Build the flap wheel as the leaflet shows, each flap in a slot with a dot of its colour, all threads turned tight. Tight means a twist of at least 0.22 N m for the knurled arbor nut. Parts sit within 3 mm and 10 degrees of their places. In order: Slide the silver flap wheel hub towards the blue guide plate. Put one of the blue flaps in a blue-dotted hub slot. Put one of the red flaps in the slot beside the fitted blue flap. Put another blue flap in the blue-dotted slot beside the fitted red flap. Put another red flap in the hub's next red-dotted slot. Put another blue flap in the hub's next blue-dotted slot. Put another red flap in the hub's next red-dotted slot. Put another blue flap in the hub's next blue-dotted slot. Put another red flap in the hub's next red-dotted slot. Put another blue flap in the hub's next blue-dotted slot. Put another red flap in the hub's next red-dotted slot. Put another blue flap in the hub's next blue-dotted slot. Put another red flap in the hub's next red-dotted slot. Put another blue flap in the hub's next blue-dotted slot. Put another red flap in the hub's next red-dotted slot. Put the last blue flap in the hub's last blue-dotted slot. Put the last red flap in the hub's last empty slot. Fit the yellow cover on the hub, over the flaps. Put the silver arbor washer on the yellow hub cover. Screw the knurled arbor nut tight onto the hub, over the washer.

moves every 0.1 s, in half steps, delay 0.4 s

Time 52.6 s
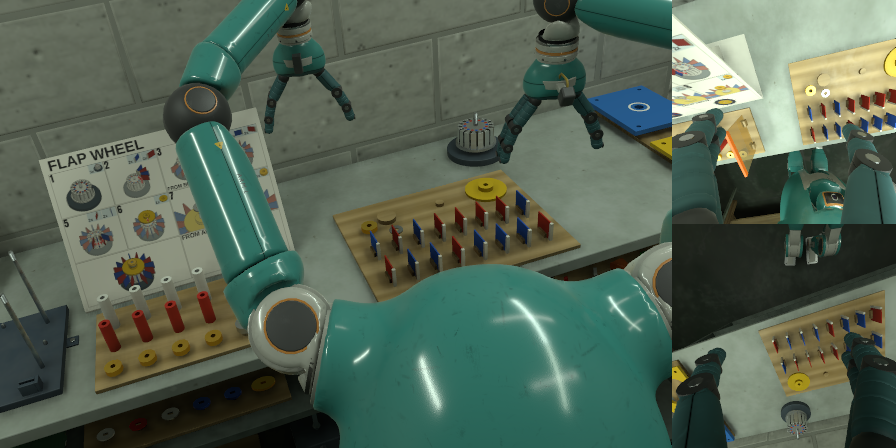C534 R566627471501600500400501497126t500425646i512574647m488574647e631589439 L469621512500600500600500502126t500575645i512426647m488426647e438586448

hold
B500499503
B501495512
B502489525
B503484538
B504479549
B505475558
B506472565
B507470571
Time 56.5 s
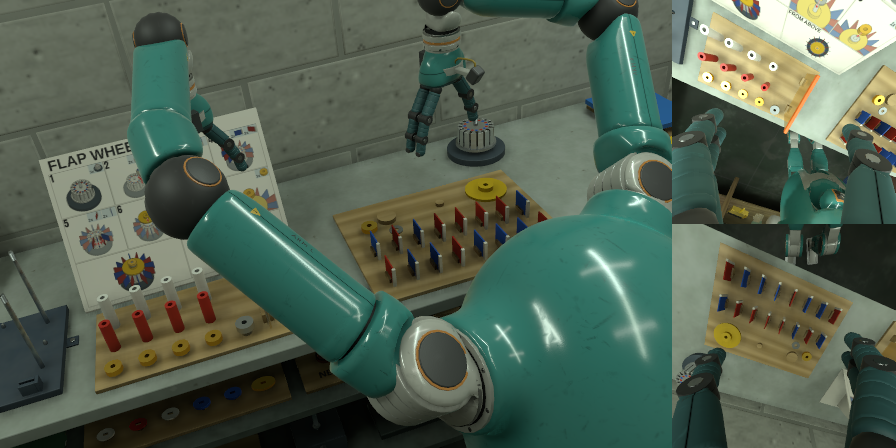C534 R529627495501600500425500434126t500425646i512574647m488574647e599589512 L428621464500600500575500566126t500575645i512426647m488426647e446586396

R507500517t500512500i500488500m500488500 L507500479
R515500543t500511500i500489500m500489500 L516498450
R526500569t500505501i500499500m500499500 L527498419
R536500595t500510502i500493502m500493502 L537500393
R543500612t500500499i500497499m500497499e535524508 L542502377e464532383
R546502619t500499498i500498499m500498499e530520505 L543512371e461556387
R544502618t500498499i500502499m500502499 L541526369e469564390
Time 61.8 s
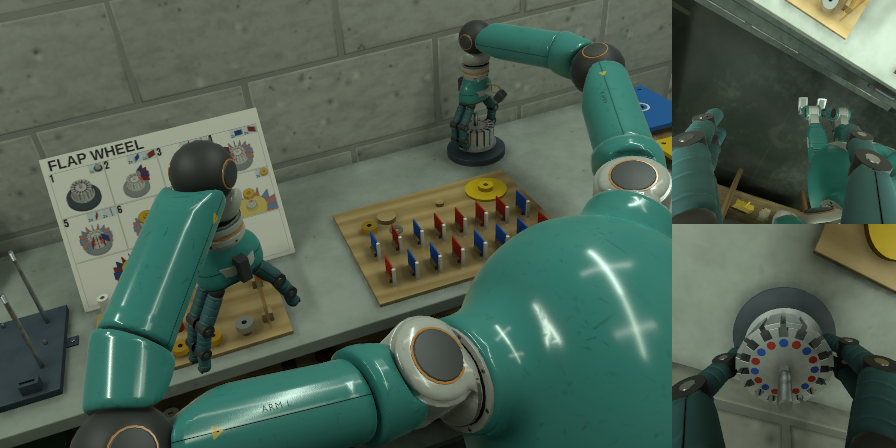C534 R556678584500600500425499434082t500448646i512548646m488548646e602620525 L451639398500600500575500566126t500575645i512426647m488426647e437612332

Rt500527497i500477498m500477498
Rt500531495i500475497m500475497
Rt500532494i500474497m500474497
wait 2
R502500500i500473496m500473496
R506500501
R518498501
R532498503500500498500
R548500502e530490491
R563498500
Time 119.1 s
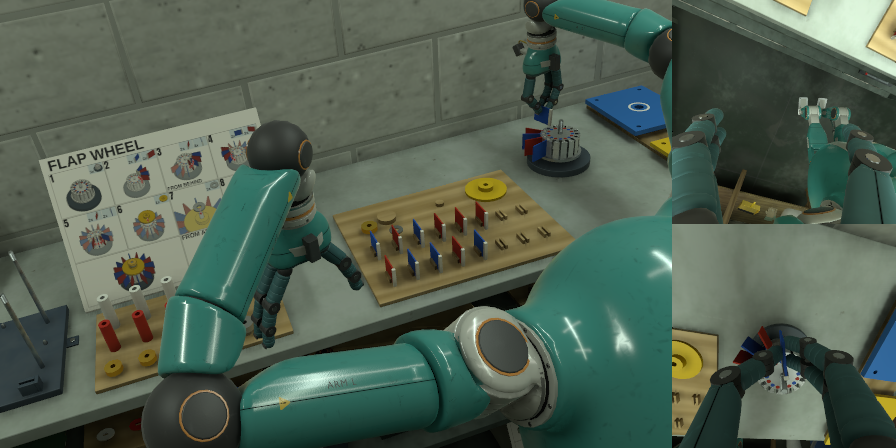C534 R591661576506600504585493552000t500492645i512507646m488507646e632613515 L472639405500600500582500558126t500575645i512426647m488426647e451612340

R494504500501506490500
R496506500
hold
R502506500
R500508500
R500510500
R500512500
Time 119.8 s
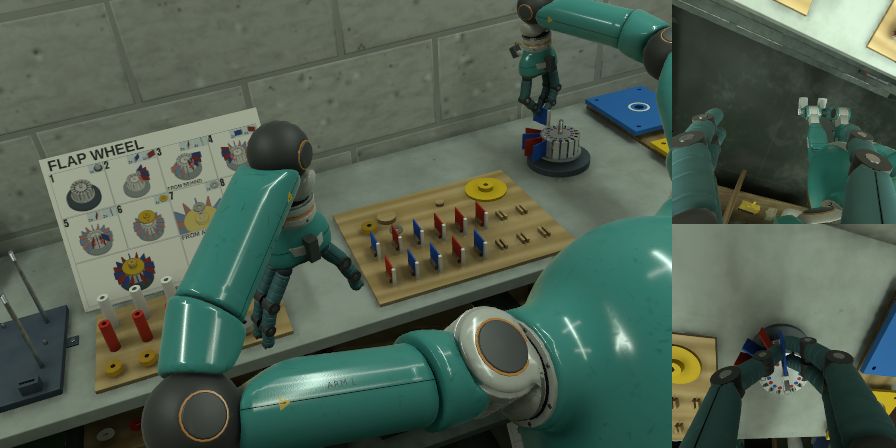C534 R590662577510599504586489550000t500492645i512507646m488507646e630613515 L472639405500600500582500558126t500575645i512426647m488426647e451612340

hold
hold
hold
R500512500
R500522500
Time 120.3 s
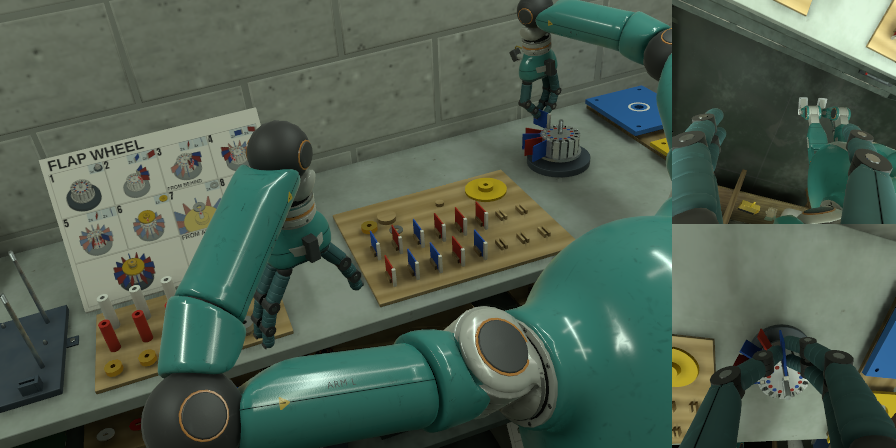C534 R590664577510599504586489550000t500492645i512507646m488507646e631614515 L472639405500600500582500558126t500575645i512426647m488426647e451612340

R500526500
R500524500
R500518500
R500510500t500507497i500494497m500494497
Rt500503499i500498499m500498499
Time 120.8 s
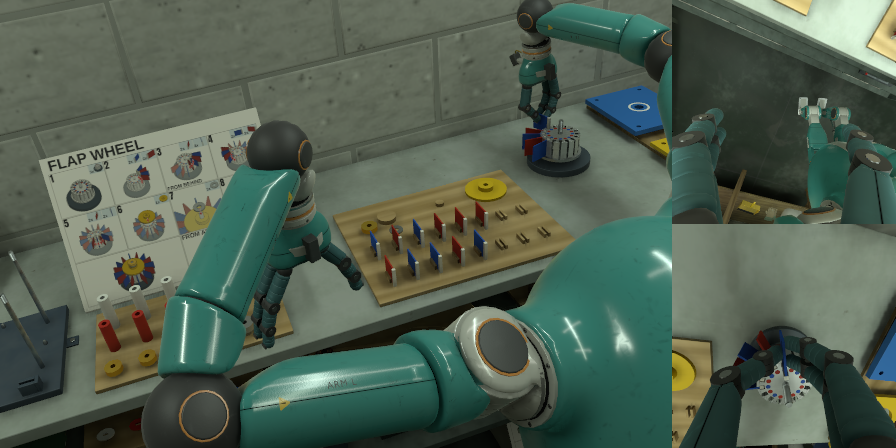C534 R591667577510599504586489550000t500492645i512507646m488507646e631615516 L472639405500600500582500558126t500575645i512426647m488426647e451612340

R500502500t500499500i500501500m500501500
Rt500498500i500502500m500502500
Rt500497500i500503500m500503500
hold
Ri500503500m500502500
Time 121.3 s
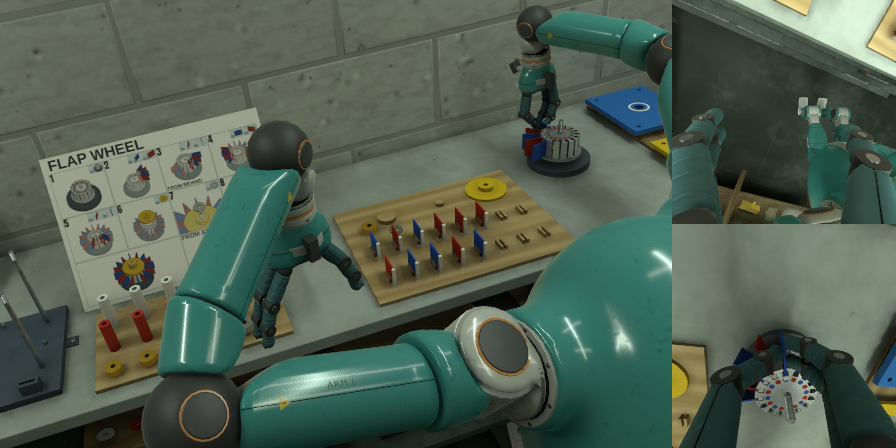C534 R591671577510599504586489550000t500491645i512507647m488508646e632616516 L472639405500600500582500558126t500575645i512426647m488426647e451612340

hold
Rt500499500m500501500
hold
hold
R500494500
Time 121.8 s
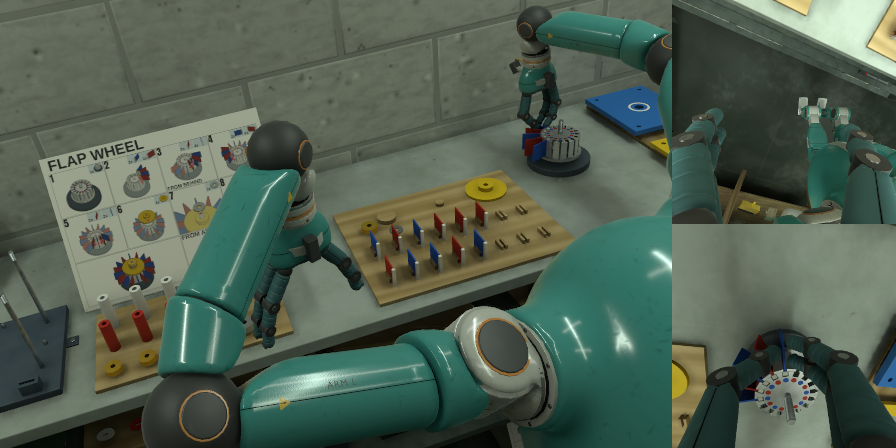C534 R591671577510599504586489550006t500488645i512511647m488511646e632616516 L472639405500600500582500558126t500575645i512426647m488426647e451612340

R498486498
R491470487
R482456473500502500500t500496500i500504500m500504500
R463450446500506500500t500495500i500505500m500505500e507470488
R445454419500510502500e511468487
